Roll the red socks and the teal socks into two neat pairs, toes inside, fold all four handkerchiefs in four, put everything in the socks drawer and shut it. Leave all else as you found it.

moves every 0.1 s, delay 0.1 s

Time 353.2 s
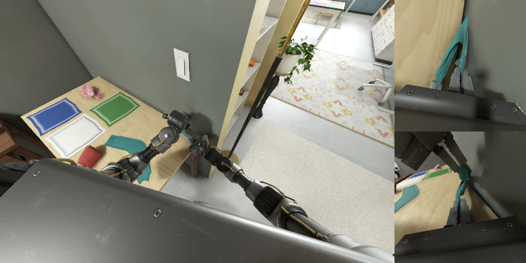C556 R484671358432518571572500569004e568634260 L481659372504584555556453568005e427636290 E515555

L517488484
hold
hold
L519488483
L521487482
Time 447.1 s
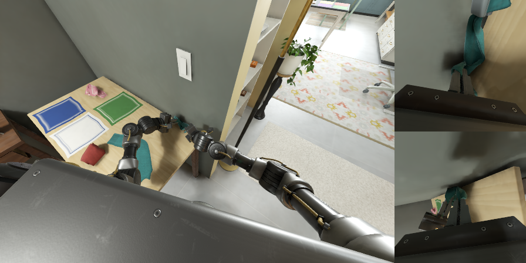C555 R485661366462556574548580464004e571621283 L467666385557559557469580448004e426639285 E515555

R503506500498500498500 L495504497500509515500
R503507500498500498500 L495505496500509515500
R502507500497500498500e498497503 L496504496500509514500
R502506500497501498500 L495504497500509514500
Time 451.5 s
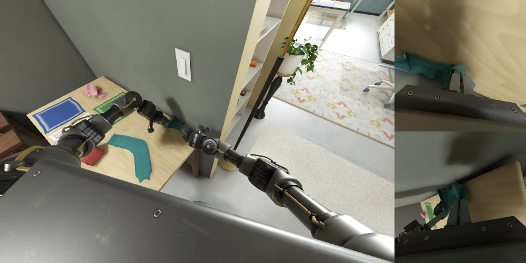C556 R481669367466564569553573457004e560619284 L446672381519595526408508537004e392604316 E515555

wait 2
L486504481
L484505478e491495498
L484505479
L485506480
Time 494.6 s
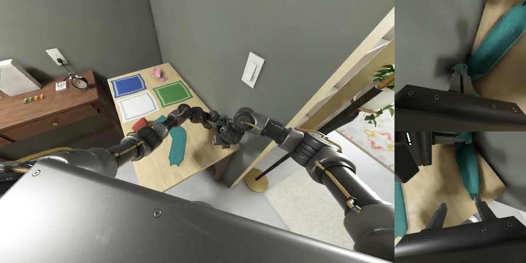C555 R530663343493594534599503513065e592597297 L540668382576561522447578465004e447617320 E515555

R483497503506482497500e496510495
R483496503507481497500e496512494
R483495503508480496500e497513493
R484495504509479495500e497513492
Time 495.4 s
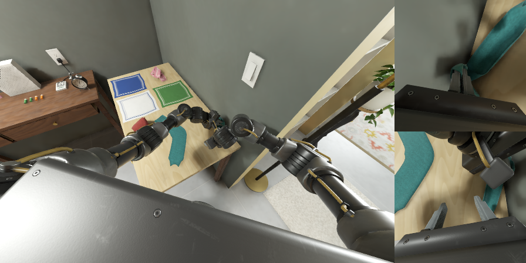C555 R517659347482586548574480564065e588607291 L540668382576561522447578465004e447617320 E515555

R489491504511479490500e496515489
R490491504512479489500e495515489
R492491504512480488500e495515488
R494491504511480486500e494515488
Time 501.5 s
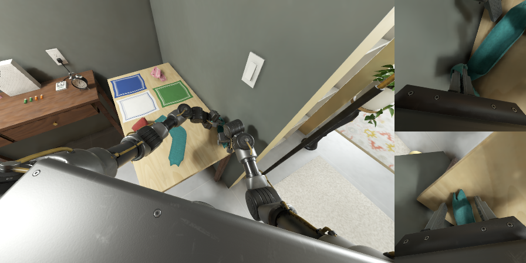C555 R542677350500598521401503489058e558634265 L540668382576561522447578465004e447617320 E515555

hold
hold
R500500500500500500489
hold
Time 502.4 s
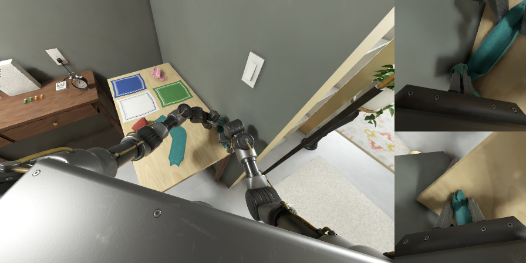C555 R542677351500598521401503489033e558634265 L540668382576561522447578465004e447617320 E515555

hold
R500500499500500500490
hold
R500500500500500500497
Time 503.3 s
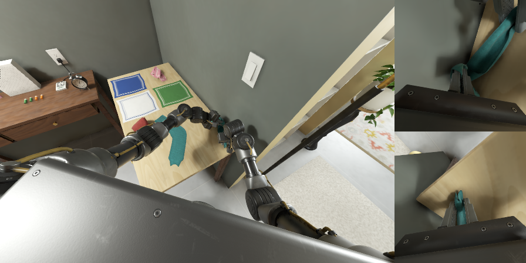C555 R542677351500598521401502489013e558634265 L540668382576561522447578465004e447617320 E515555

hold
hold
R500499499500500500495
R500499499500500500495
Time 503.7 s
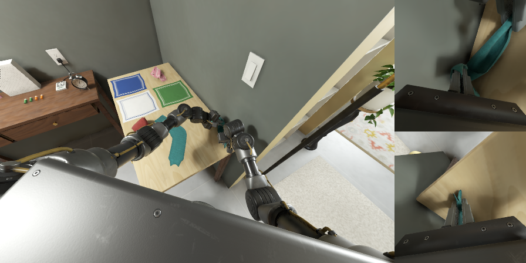C555 R542677350500598521401502489005e558634265 L540668382576561522447578465004e447617320 E515555

R500500500
hold
hold
R500500500500500500490
hold
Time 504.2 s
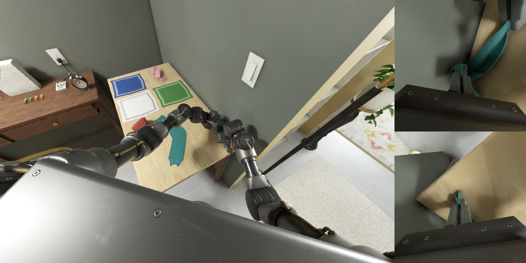C555 R542677351500598520401502489004e558633265 L540668382576561522447578465004e447617320 E515555

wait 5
R495499497501504498500
R489498496501507495500
R486498495500509493500
R487498495500509494500
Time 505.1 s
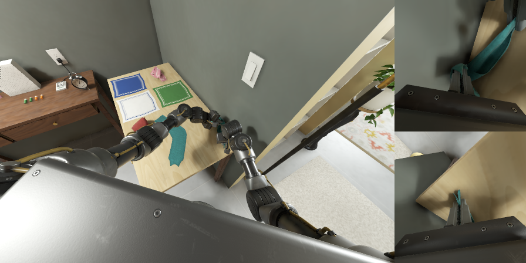C555 R539676350506598521400507496004e560633266 L540668382576561522447578465004e447617320 E515555

R492500496500505496500
hold
hold
hold
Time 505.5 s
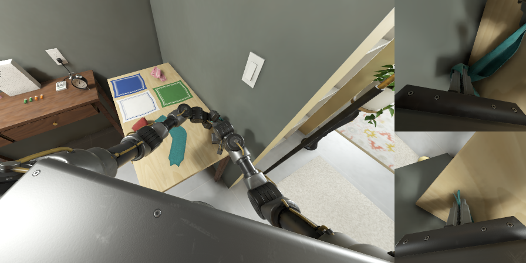C555 R536676348512597521401512502004e561632267 L540668382576561522447578465004e447617320 E515555

hold
R500499500502515503500
R500499500504530506500
R500500499505537508500
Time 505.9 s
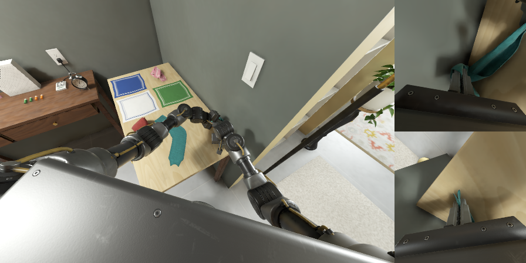C555 R536676348512597521402509516004e561632267 L540668382576561522447578465004e447617320 E515555

R500500500505537508500
R500500500505537508500
R500500500505537507500
R500500499504536507500
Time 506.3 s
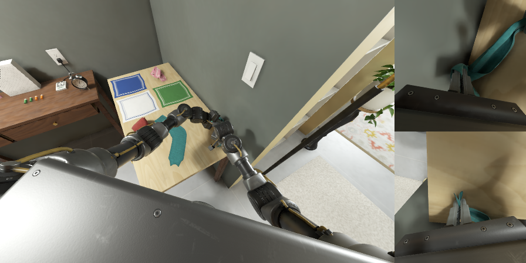C555 R536676348512597521424495564004e561632267 L540668382576561522447578465004e447617320 E515555

R500500499504537508500
R500499500505536508500
R500499500505536508500
R500500499504537508500
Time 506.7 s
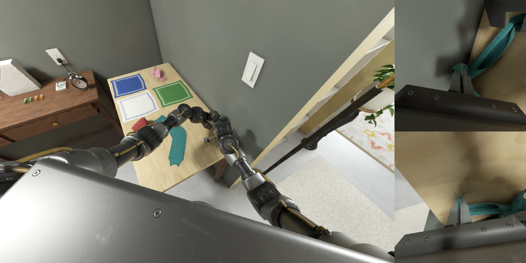C555 R536676349512597522468483593004e561632267 L540668382576561522447578465004e447617320 E515555

R500500499504537508500
R500500499504537507500
R501500499504537507500
R500500499505537507500
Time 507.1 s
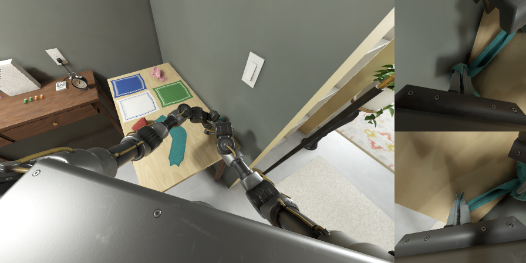C555 R536676348512597521522477595004e559631269 L540668382576561522447578465004e447617320 E515555

R500500499505537508500
R500500498504536508500
R500500498504536508500
R500500498504537508500
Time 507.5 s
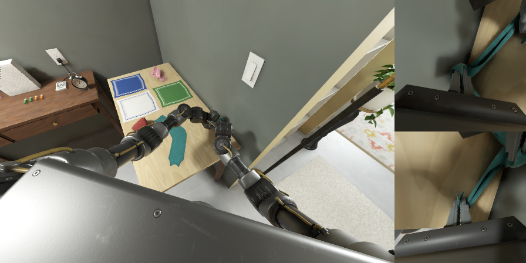C555 R536676349513597522569476568004e558630270 L540668382576561522447578465004e447617320 E515555

R500501497503535508500e490495507
R500501497501522505500
R499501497500509501500
hold
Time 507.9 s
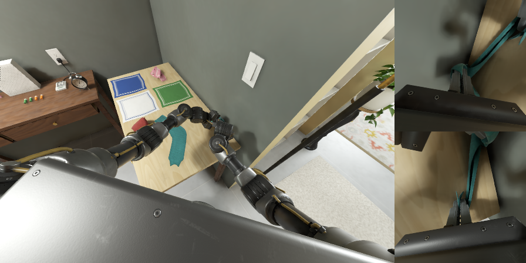C555 R536676349512597522592480535004e555628272 L540668382576561522447578465004e447617319 E515555

hold
hold
R511501496502501496500
R522500496505501491500
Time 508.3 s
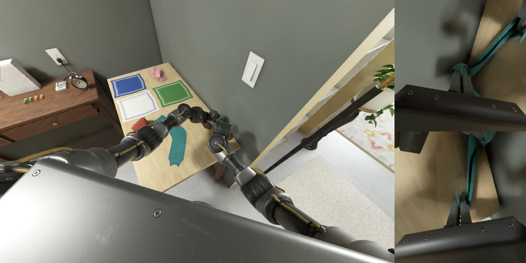C555 R536675349513597522592479534004e556629272 L540668382576561522447578465004e447617319 E515555

R528499495506501488500
R527499495506501488500
R525500497505502488500
R524500499505502487500
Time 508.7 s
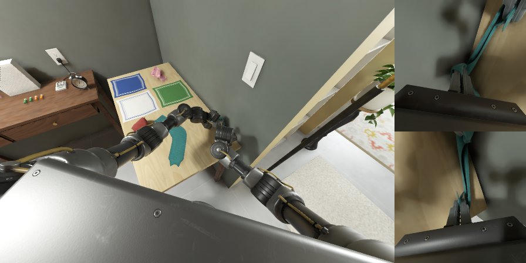C555 R546675349529590532587461530004e568628273 L540668382576561522447578465004e447617319 E515555

R524500499504502486500
R524500499504502487500e519488512
R516500498502502492500e513492508
hold
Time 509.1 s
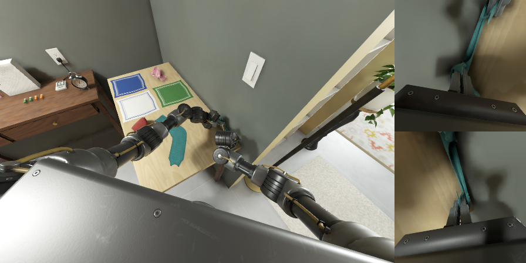C555 R555675350544581539579445526004e575624277 L540668382576561522447578465004e447617319 E515555

hold
hold
R507501488
R511501483e521495500
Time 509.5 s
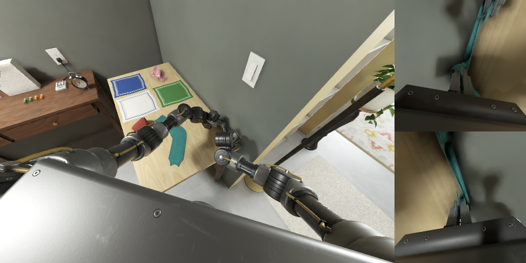C555 R555674350544581539579444525004e577624277 L540668382576561522447578465004e448617319 E515555

R510502485e518496500
R507502489
hold
hold
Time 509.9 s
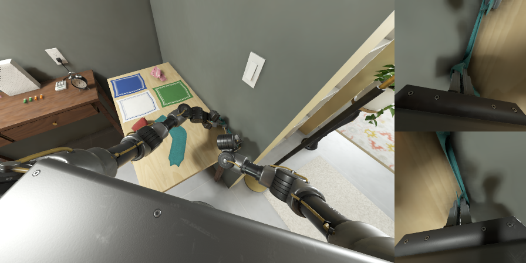C556 R557674347544580540579444526005e580624276 L540668382576561522447578465004e447617319 E515555

R508501486
R510501482
R510502484
hold
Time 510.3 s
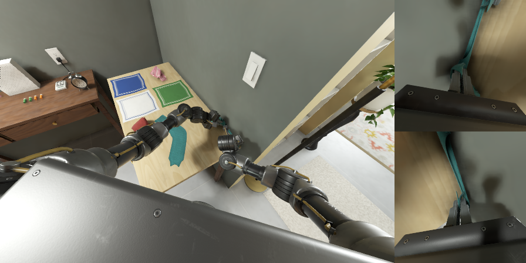C556 R558674346543580541579444526005e584623276 L540668381576561522447578465004e448617318 E515555

hold
hold
hold
R509503484
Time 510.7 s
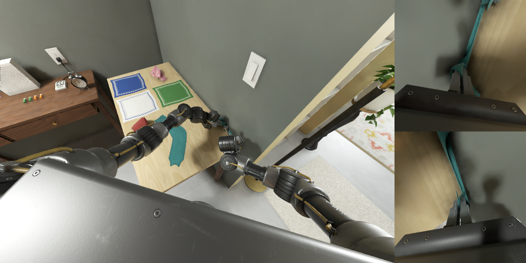C556 R558674345543580541579444526005e584623275 L540668381576561522447578465004e448617318 E515555

R511503480
R511503481
R510503483
hold
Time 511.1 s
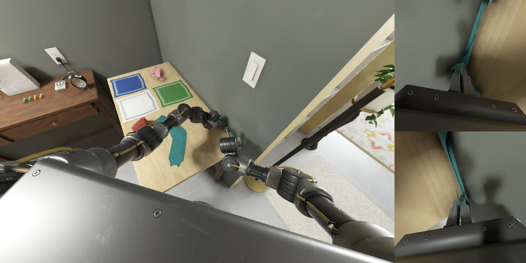C556 R559674344543580542579444526005e587622275 L540668381576561522447578465004e448617318 E515555

hold
hold
R511504481
R512504478e513494501
R512504478
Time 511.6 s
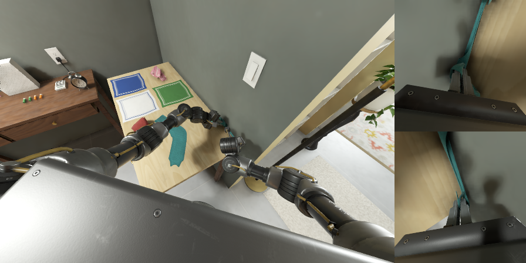C556 R559674343543580542579444527005e587622275 L540668381576561522447578465004e448617318 E515555

hold
R510504482495506498500
hold
hold
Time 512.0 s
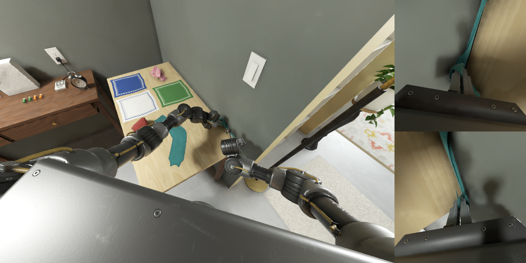C556 R560674342542580543579444527005e589622274 L540668381576561522447578465004e448617318 E515555

R511504479
R512504477
hold
R511503481
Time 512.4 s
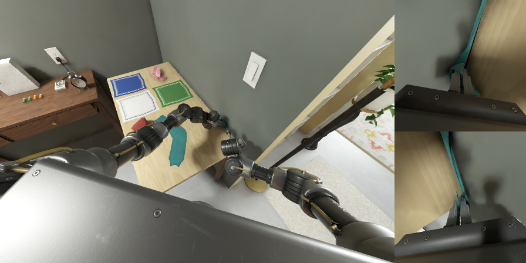C556 R560674341542580543578444527005e591622274 L540668381576561522447578465004e448617318 E515555

hold
hold
hold
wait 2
R512504479e508496500
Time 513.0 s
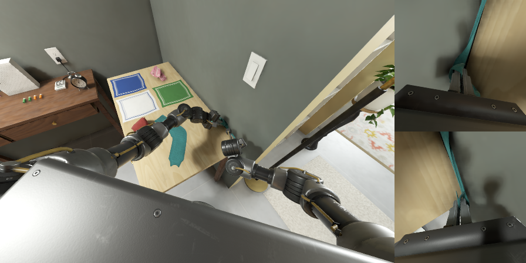C556 R560674341542580543579444527005e591622274 L540668381576561522447578465004e448617318 E515555

R513504477e511496499
R513504477
hold
hold
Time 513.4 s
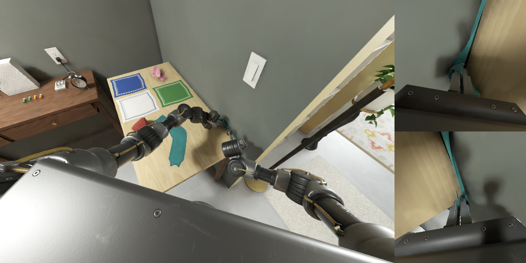C556 R561674340542580543579444527005e593622273 L540669381576561522447577465004e448617318 E515555

hold
R512504479
R513504477
R513504477
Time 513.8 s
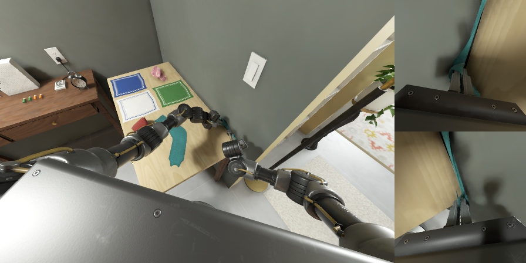C556 R561674339542580543579444527005e594621272 L540669381576561522447578465004e448617318 E515555

hold
hold
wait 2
R513504478
R513504476e509497499
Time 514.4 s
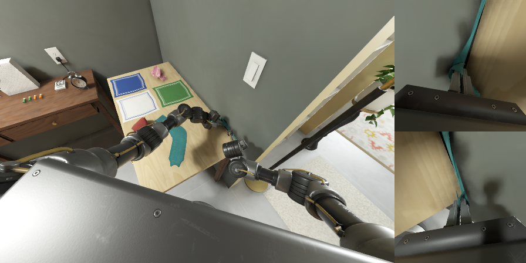C556 R562674339542580543579444527005e595621272 L540669381576561522447578465004e448617318 E515555

R514504476e509497499
R502497496501500500500e498500501
Re496499503
hold
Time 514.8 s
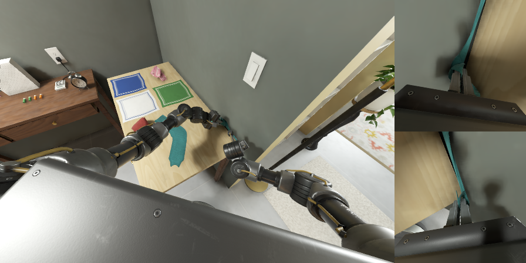C556 R560673341539579548578444528005e594622271 L540669381576561522447577465004e448617318 E515555

R507502487
L500498498
R506503488
hold
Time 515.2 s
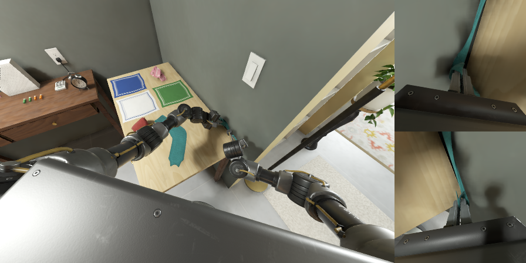C556 R560673341539579548578444527005e594622271 L540669381576561522447577465004e448617318 E515555

R505502488496504498500
R503502491e500499503
R501502493495505498500e500500501
R500501494e499501500
